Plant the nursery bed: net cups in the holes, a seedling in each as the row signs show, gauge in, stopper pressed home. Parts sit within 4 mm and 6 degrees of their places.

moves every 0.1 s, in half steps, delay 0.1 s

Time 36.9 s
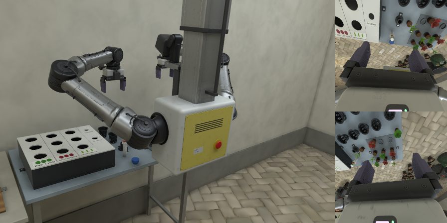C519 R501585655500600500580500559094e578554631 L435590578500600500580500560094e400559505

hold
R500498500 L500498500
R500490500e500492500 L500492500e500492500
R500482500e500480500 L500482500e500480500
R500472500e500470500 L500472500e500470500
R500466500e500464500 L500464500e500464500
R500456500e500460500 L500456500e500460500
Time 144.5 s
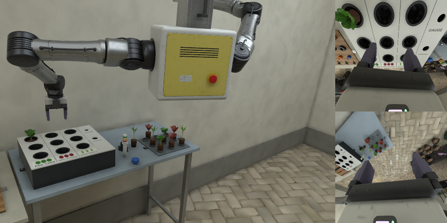C519 R545516669500600500596500528094e609485620 L373625556498600502591501542066e375533486

L609512522502494501500
L607512521502494501500
L606512523503494499500
L608512524503494499500
L608512524
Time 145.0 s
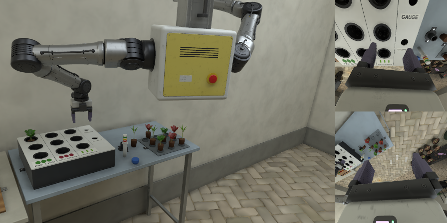C519 R545516669500600500596500528094e609485620 L402628562497600504589500546066e372540494

L608514524502496501500e497552575
L608512524502494501500e501554585
L606510523502494501500e508558590
L607512521502496501500
L607514521502496501500
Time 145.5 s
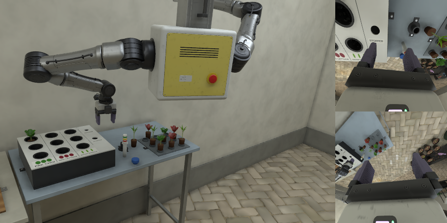C519 R545516669500600500596500528094e609485620 L430631568496600506587500550066e372554514

L609512522502494501500
L608512524502494501500
L608512524502496501500e559574602
L608512524502496501500e569570599
L606512523502494501500e578568591
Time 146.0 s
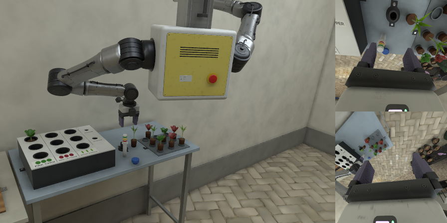C519 R545516669500600500596500528094e609485620 L458634574495600507584500554066e383574540

L607514521502494501500e587568584
L607516521502496501500e592562575
L605518522502496501500e595556566
L598520522502496501500e593548554
L587522518502496501500e585542541
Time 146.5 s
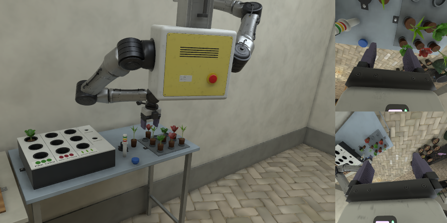C519 R545516669500600500596500528094e609485620 L486638580493599509582500558066e406591561

L567526513502496501500e567532526
L548528509
L526524505
L509518503
L502510501
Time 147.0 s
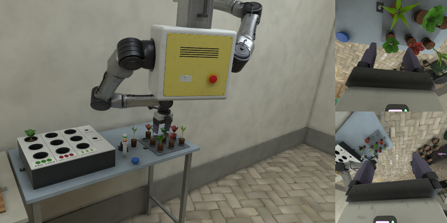C519 R545516669500600500596500528094e609485620 L500645583493599509580500559066e422599568

L500504500
hold
hold
L500520500
L502540501
L501554498
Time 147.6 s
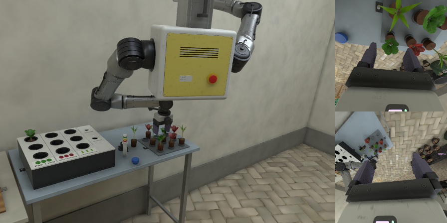C519 R545516669500600500596500528094e609485620 L500647583493599510580500559066e422599567

L501554498503500499497e504512489
L500548500502500501496
L499536502500500500500
L502520501
L500506500500500500497
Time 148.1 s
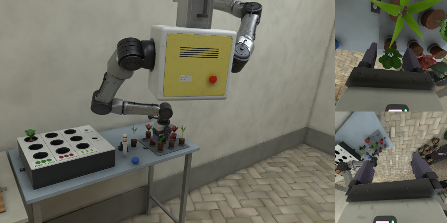C519 R545516669500600500596500528094e609485620 L500660583493599510581500559062e424603564

L500500500
L500498500500500500497
hold
L500500500500500500497
hold
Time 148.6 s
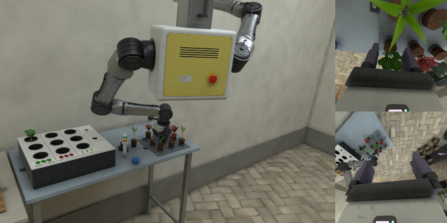C519 R545516669500600500596500528094e609485620 L500660583493599510581500559056e424603564

L500500500500500500497
hold
L500500500500500500497
hold
L500500500500500500497
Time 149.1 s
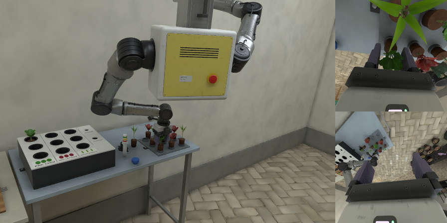C519 R545516669500600500596500528094e609485620 L500660583493599510581500559047e424603564

hold
hold
L500500500500500500497
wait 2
L500500500500500500497
L500496500500500500496
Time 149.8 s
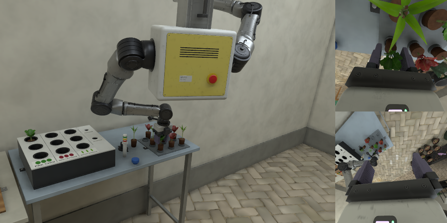C519 R545516669500600500596500528094e609485620 L500660583493599510581500559043e424603564

L498476499500500500509
L496452501500500500497
L484426498e476474513
L467412497e462464512
L441416494e439456497
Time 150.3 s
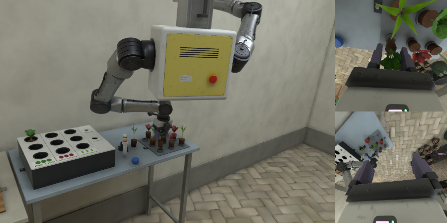C519 R545516669500600500596500528094e609485620 L499651582493599510581500559040e422600565

L419432490e420452480
L401454486500500500500e406448460
L393472485e401444444
L389486484e402442429
L387492483e408438418
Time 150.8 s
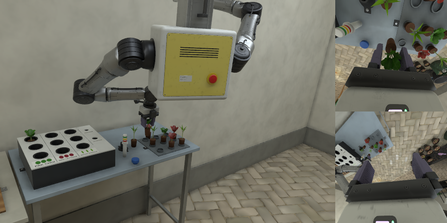C519 R545516669500600500596500528094e609485620 L478635580493599510581499559039e401587558

L388496481e417436411
L390494482e427430408
L390496480e436428405
L390494480
L389494477
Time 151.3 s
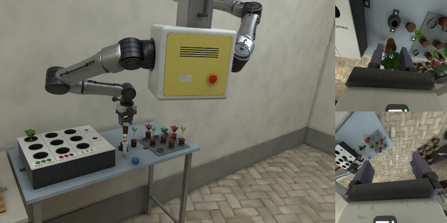C519 R545516669500600500596500528094e609485620 L449634575493599510581499559039e380570535

L390494476
L390496474
L392496470
L393494466502500501500
L394494464
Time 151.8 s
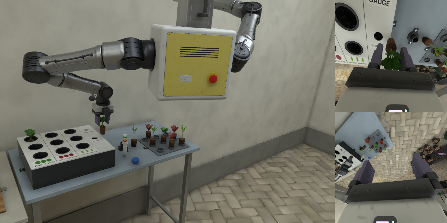C519 R545516669500600500596500528094e609485620 L420632568493599510581500559039e372552510

L395494461
L396494459
L398494453
L399494449500498500500
L401494445e515460446
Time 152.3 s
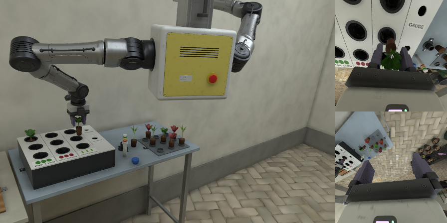C519 R545516669500600500596500528094e609485620 L393631557493599511581499559039e373537490

L404494442e517466451
L407494439e517470457
L411496434e517468459
L418498437
L428500440
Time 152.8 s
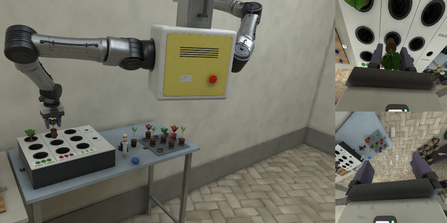C519 R545516669500600500596500528094e609485620 L368629542493599511580499560039e378527478

L442504449
L455508459500500500500
L475514476
L491514490
L498510499
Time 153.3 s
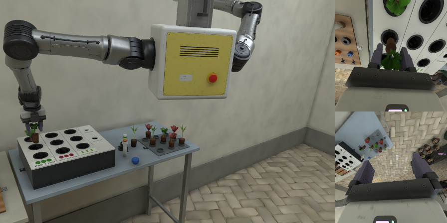C519 R545516669500600500596500528094e609485620 L354631530493599511580499560039e379524475

L500504500
hold
hold
L500522500
L500544500499500502500
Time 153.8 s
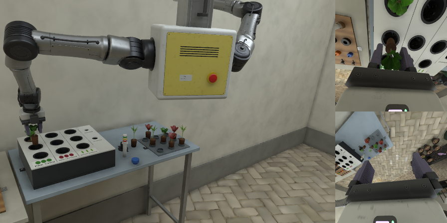C519 R545516669500600500596500528094e609485620 L354633529493599511580499560039e379525475

L502562501
L502564501
L500556500
L500540500500500500522
L500522500
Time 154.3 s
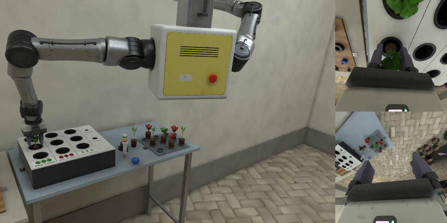C519 R545516669500600500596500528094e609485620 L354647530493599511580499560039e375532483

hold
hold
hold
hold
hold
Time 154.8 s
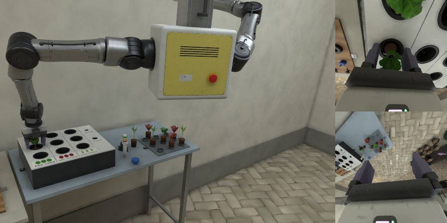C519 R545516669500600500596500528094e609485620 L354649530493599511580499560060e375534485

hold
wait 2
L500476500
L502450501
L507422505500502500500
L519410511498504499504e523460447
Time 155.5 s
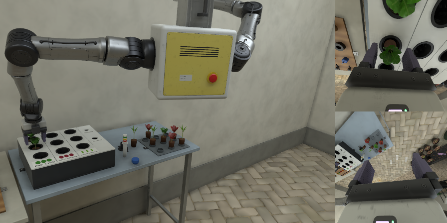C519 R545516669500600500596500528094e609485620 L354642530492599511580500560061e376531482

L541410521498508499500e523462453
L563424531498510499500e518470466
L581450542496512499500e507488492
L593472548494514498500e497508509
L601492551494514498500
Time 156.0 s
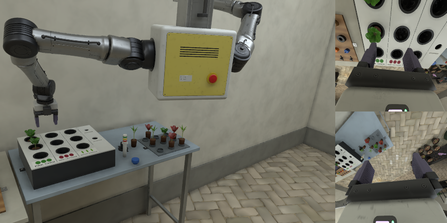C519 R545516669500600500596500528094e609485620 L368624537493599509585501553065e381523473

L600500553496514499500
L598508552496514499500
L598508552494514498500
L599508550494514498500
L599508550496516499500
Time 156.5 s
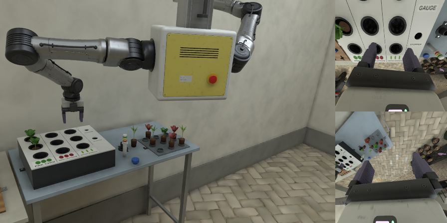C519 R545516669500600500596500528094e609485620 L394624551495600505591502542065e376531483

L597508549496516499500
L599508550494514498500
L598506552494514498500e491564597
L598506552496514499500
L596506551496516499500
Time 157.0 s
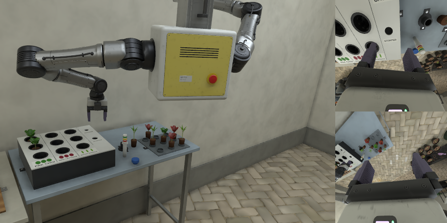C519 R545516669500600500596500528094e609485620 L420626564497600501596503529065e372547504

L600508548494516498500
L599508550494514498500
L598508552496514499500
L596506551496514499500e546554614
L599506550494514498500e555546615
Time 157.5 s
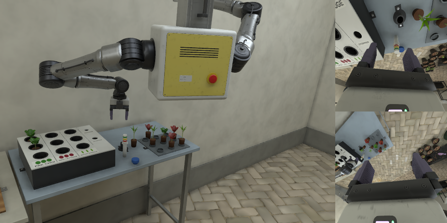C519 R545516669500600500596500528094e609485620 L446628577498600498599503516065e377565533

L599506550494514498500
L599508550496516499500
L597506549496516499500
L596506551496514499500
L598506552496514499500
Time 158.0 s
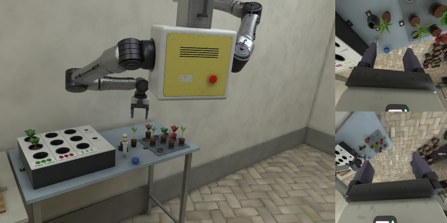C519 R545516669500600500596500528094e609485620 L471629591498600493600502502065e394576561

L599508550496514499500e587518578
L597514549495514496500e590514570
L593522548496514499500
L581534542496512499500
L569544533498510499500
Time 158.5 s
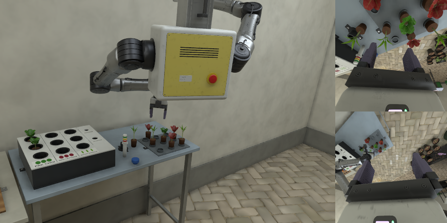C519 R545516669500600500596500528094e609485620 L496633604498599489599501489065e418581581

L543550522498508499500
L523550512
L509538505
L502524501
L500510500
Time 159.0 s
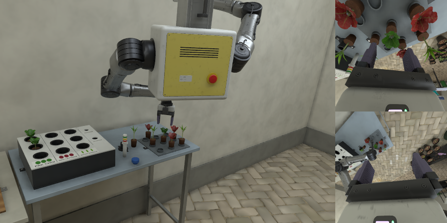C519 R545516669500600500596500528094e609485620 L505645608498599488599500485065e431587584

hold
hold
hold
L497520501
L497540503
L498554499
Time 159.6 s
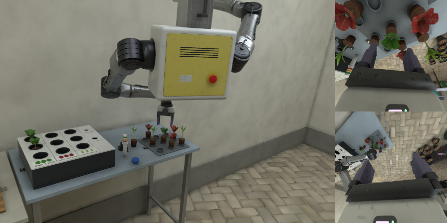C519 R545516669500600500596500528094e609485620 L505647608498599488599500485065e431588583

L500556500501500498497
L500550500501500498496e509514493
L500536500500500500500
L500518500
hold
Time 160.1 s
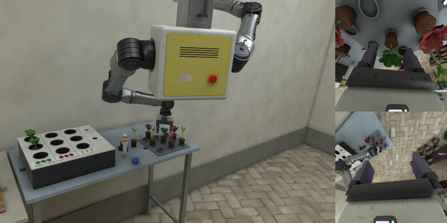C519 R545516669500600500596500528094e609485620 L504659608498599488599500485065e434592581

L500500500500500500497
hold
L500500500500500500497
L500500500
L500500500500500500497
